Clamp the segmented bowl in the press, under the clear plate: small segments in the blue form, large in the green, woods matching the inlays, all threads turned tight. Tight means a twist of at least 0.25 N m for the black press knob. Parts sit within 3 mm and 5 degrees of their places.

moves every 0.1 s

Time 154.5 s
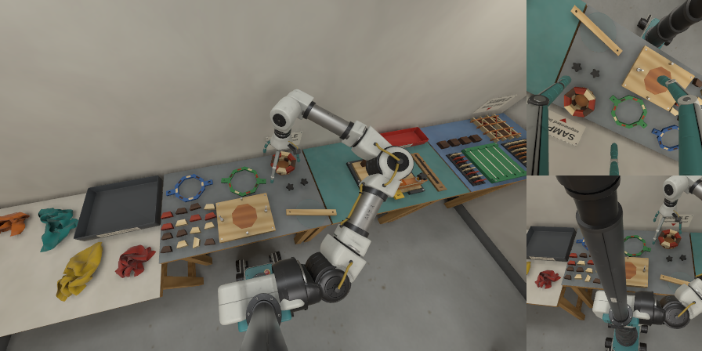C560 R517675368500600500402500482175t500404700i583548700m417548700e595617327

R499499498
B499503504
B498509514
B495519529
B492528543
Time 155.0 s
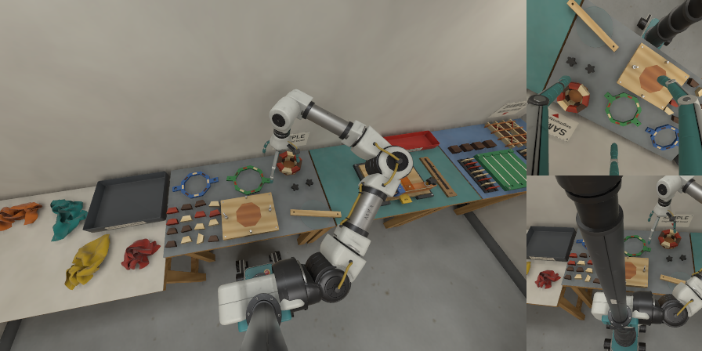C560 R515675367499600500402499482175t500404700i583548700m417548700e592617325

B490536554
B488541563
B486545569
B485546573
B485546573
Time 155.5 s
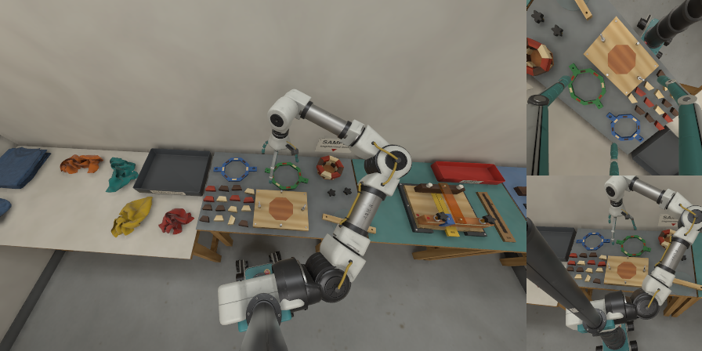C560 R515675367500600500402500482175t500404700i583548700m417548700e597617325

R503499499 B486543571
B487540565
B489535556
B491529545
B494520533
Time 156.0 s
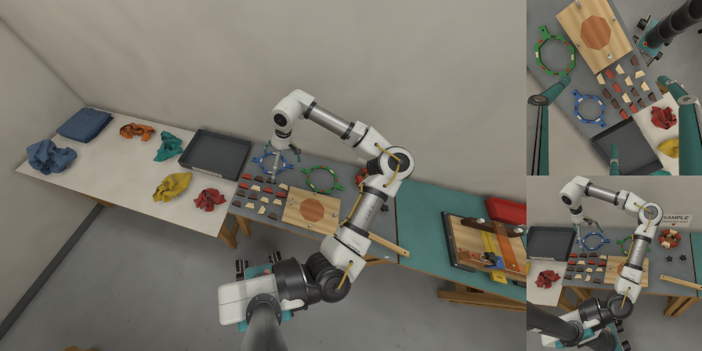C560 R519675368500600500402500482175t500404700i583548700m417548700e600618326

B497511519
hold
hold
hold
hold
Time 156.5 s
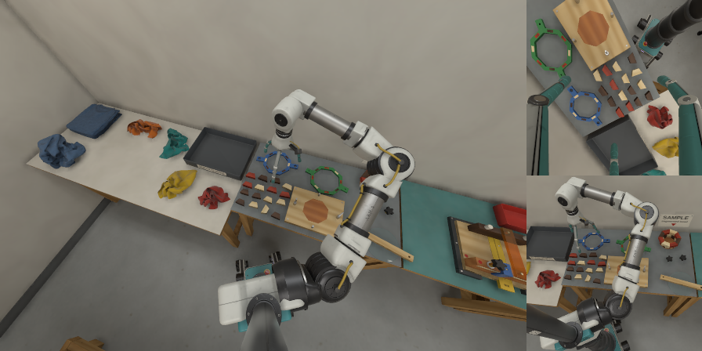C560 R518675368500600500402500482175t500404700i583548700m417548700e596618327

hold
hold
hold
hold
hold
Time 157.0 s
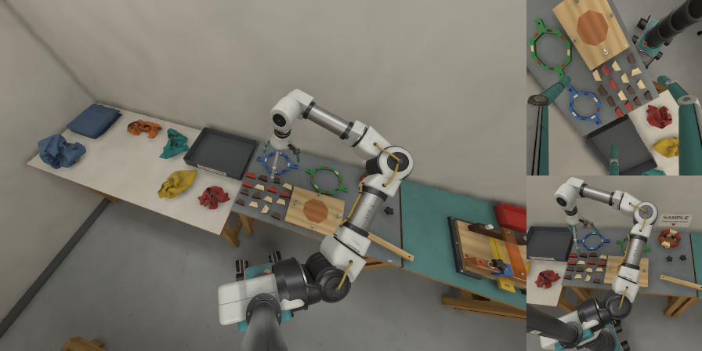C560 R517675368500600500402500482175t500404700i583548700m417548700e595617327

hold
hold
R498500501
R496503509500501501500
R493509522
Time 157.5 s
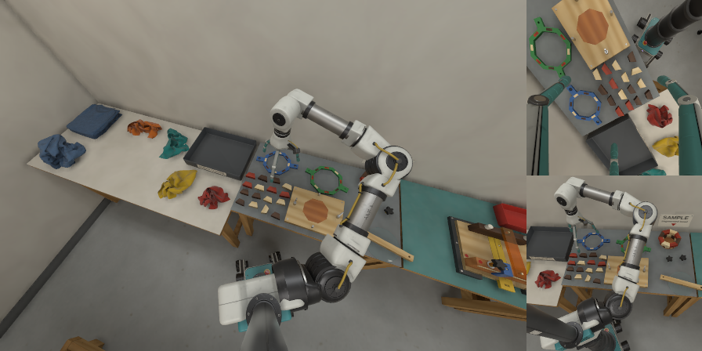C560 R517676370499600500402499482175t500404700i583548700m417548700e594618328

R491516536501502502500e488516515
R489525550501503503500e484524520
R489534560502504504500e480530523
R491545568502505504500e476535525
R494555571502505503500e473540525
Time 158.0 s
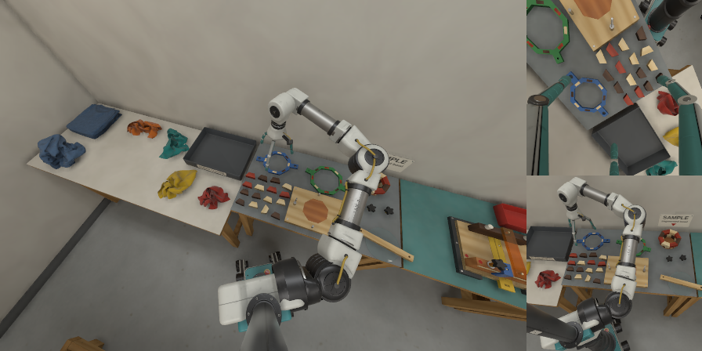C560 R513689393495600500401495487175t500404700i583548700m417548700e586627336

R499565571502506501500e471546524
R506574566502506500500e471550522
R511579558502506499500e472552519
R516581547501506498500e474551514
R519579536500505497500e475550511
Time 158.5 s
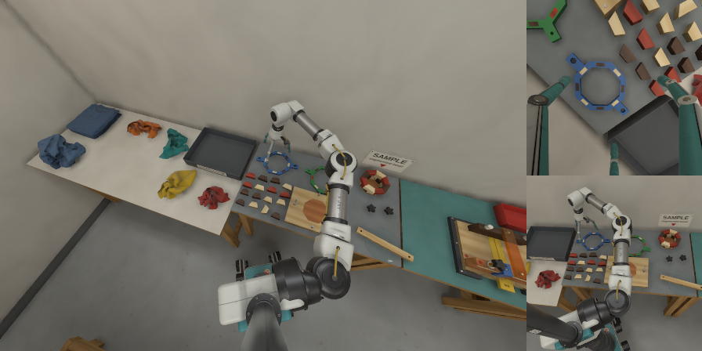C560 R517722419495600501400495496175t500404700i583548700m417548700e573647345

R520572526500504496500e478544507
R518561517500503496500e482537504
R514544510500503497500
R509527504
R505513500
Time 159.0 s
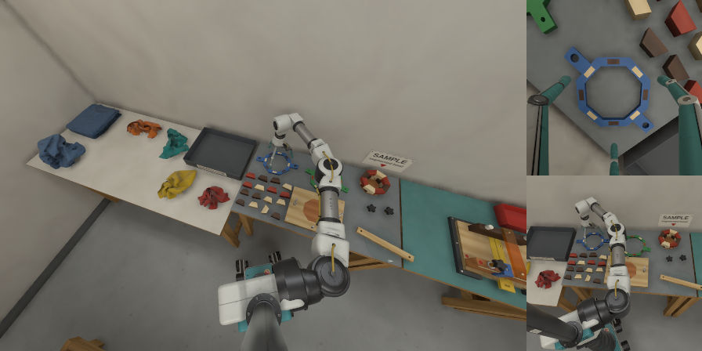C560 R524744426499600499400499500175t500404700i583548700m417548700e566661347

hold
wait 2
R499498499
hold
Rt500498499i502501499m498501499
Rt500490495i509505495m491505495
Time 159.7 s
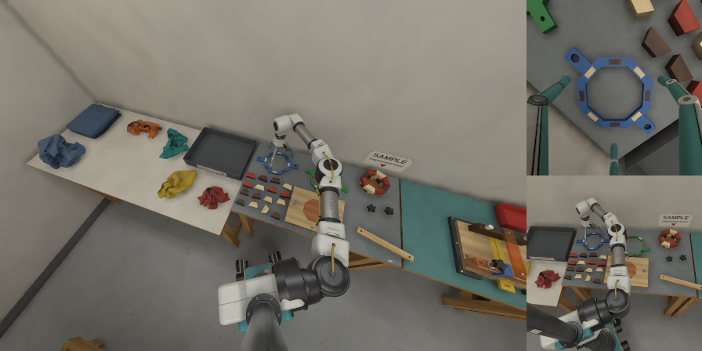C560 R524744426499600500400499500175t500403699i584548699m416549699e566661347

Rt500480489i517510489m483510489
Rt500476486i521512485m479512485
Rt500482488i516510487m484509487
Rm491505492
hold
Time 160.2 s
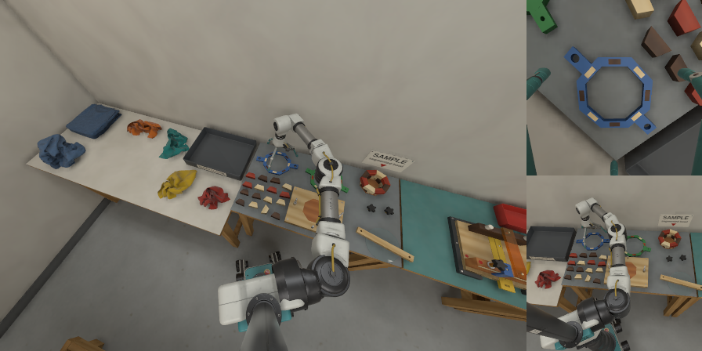C560 R524744426499600500400499500175t500376683i607562683m393562682e566661347

Ri501500499
Rt500501500m501500500
R499500498t500507503i494496503m506497503
R499502497t500512507i490494508m511494508
R499508497t500513508i489494508m511494508
R499515496t500507505i494496505m506496506
R500524496t500505504i494497505m504497504
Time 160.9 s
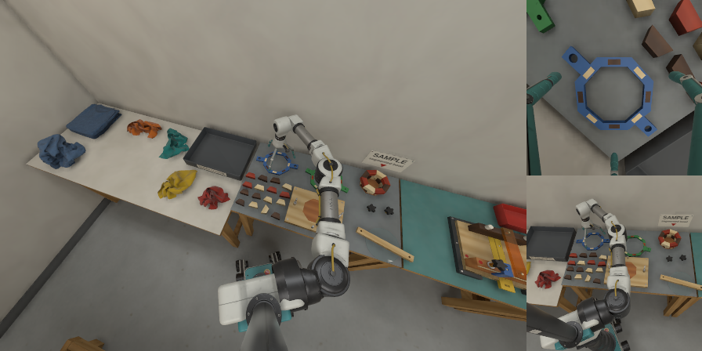C560 R524747426499600500400499500175t500391692i596556690m404555691e566663347

R499529497t500501500i498499501m501499500
R499528498t500511504i486492506m513493505
R499523498t500501501i498499501m502499501
R499514498t500509504i489494505m511494505
R499507498t500517505i479488507m521488507
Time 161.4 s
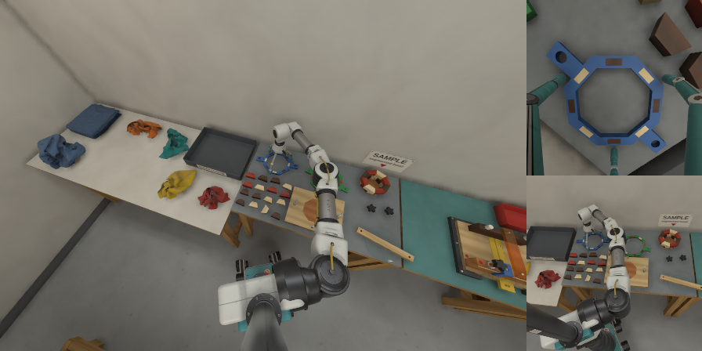C560 R524758425500600500400500500175t500397695i588551695m411551694e564668346

Rt500526507i468481509m532481509
Rt500491497i509505497m491505497
Rt500488496i512507496m489507496
Rt500487495i513508494m487507495
Rt500495498i506504497m494503497
